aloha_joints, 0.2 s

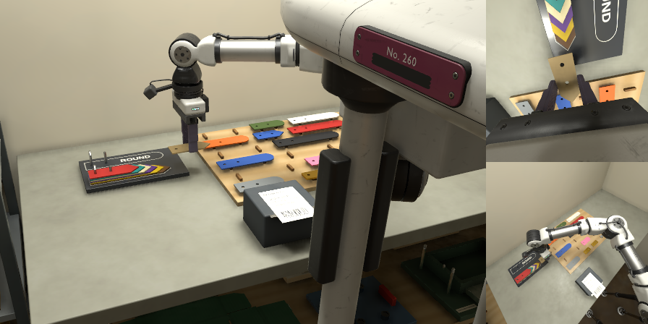R joints 30 100 -92 90 101 -88 -29, 772 148 78, -1 0 -100, 100 -2 -1, 39. Torso joints 615. Base. Camera -343 493 620, 82 -35 -45, -39 -92 1
[0.523, 1.748, -1.607, 1.577, 1.756, -1.541, -0.505, 0.35, 0.615, 0.000, 0.000, 0.000]

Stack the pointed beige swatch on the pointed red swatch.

[0.381, 1.752, -1.627, 1.481, 1.763, -1.534, -0.462, 0.27, 0.615, 0.000, 0.000, 0.000]
